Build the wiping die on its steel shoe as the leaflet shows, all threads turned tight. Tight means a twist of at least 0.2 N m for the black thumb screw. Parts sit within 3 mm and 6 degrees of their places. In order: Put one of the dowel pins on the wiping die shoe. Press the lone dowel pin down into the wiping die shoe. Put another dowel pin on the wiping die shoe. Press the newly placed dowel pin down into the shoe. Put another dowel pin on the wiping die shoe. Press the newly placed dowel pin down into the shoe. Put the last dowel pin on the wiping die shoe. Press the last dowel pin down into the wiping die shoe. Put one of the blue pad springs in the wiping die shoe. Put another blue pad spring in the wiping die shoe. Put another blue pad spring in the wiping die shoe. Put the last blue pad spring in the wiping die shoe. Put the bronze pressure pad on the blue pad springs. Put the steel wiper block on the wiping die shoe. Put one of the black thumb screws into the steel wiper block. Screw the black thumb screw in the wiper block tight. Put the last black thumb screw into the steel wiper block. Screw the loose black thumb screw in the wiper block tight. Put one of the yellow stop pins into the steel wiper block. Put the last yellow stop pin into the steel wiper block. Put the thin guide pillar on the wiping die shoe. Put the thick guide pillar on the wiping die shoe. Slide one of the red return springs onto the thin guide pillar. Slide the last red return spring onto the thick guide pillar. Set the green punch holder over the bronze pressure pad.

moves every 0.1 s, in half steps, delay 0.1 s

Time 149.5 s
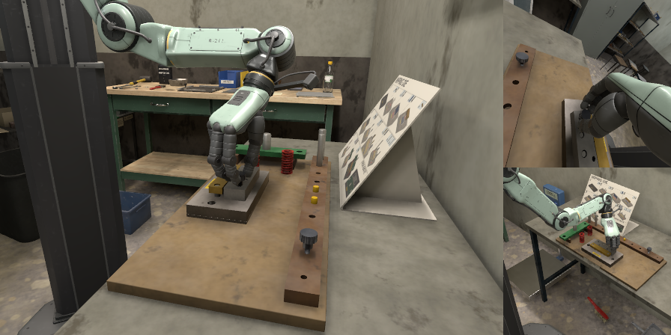C520 R497559402500600500435500424023t518534649i531576650m508575650r487551567e433491447

R498502501500416500500t500496499m500503500
R498502501500418500500t501499500i500501500m500502500r500499504
R498500501499420498500i500501500m500502500r500499506
R500502500499422498500i500502500r500500508
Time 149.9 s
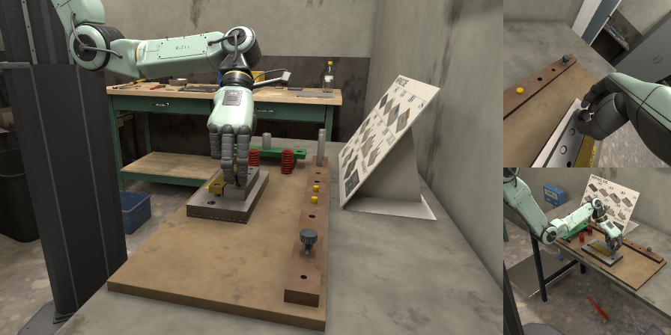C520 R497558402500600500493500400030t519530648i531579650m508579650r487550569e414502452

R500502500500424500500r500499507
R500502500502430499500r500499506
R498502501501434497500
R498502501501438497500r500499502
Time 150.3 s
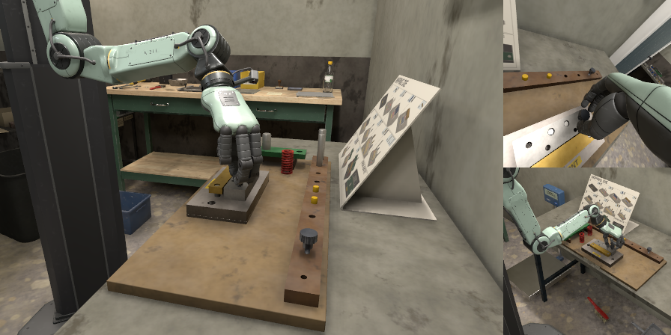C520 R497558402499600500547500412032t519531649i531581650m508581650r487549578e399506453

R500502500502442499500
R500502500502444499500
R500502500501444497500
R500500500501444497500
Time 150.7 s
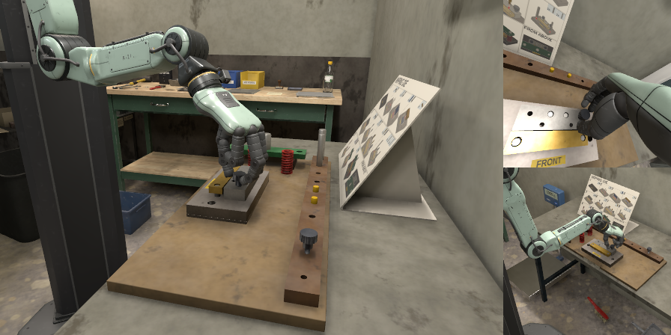C520 R497559402500600500584500446032t519531649i531581650m508581650r487548579e392508453

R500500500500444500500
R500500500500446500500
R500500500502444499500
R500500500502440499500
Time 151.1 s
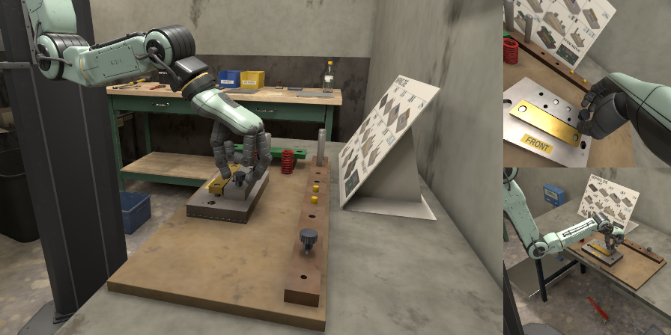C520 R497559402500600500599500485032t519531649i531581650m508581650r487548579e395507449

R502500499500438500500
R500500500501434502500
R499500498501430502500
R499500498501426502500
